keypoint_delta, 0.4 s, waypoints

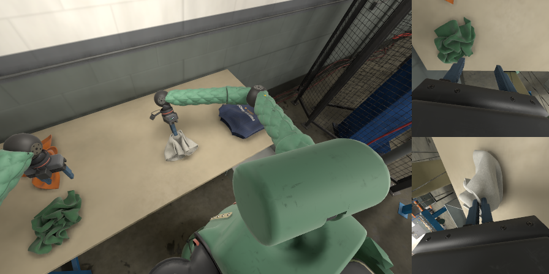R -99 895 632, 32 82 -48, -46 57 68, 7. L -513 757 287, 3 100 -9, 95 0 32, 68. Base. Camera 1828, 7 82 57, 100 -9 0

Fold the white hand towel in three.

R465554538516471476519478471 L500500500
